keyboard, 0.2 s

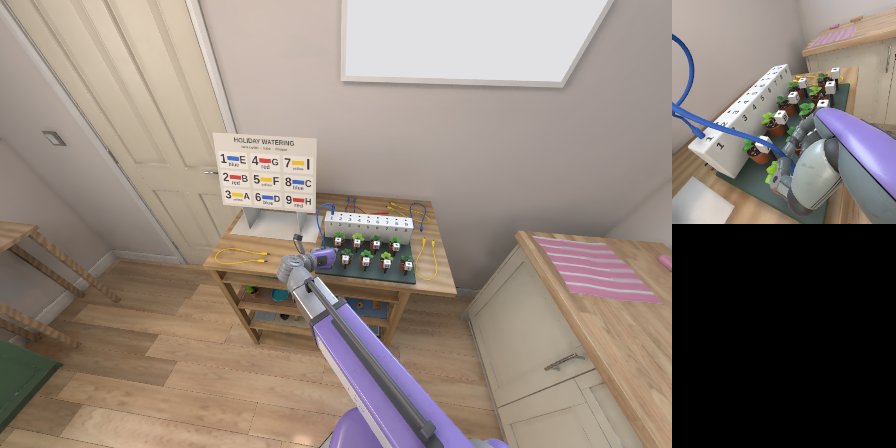R -42 666 585, -10 56 83, 99 11 4, 0, tips 18 39 103, 19 56 103, 7 33 80, -8 30 73, -17 31 64. Base. Head 18 43. Camera 1686, 0 68 74, 100 0 0

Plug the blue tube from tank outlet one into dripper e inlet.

> f5 s1 thumb 0 -2 1 index 0 2 1 middle 0 0 -1 ring 0 -1 -2 little 0 0 -1
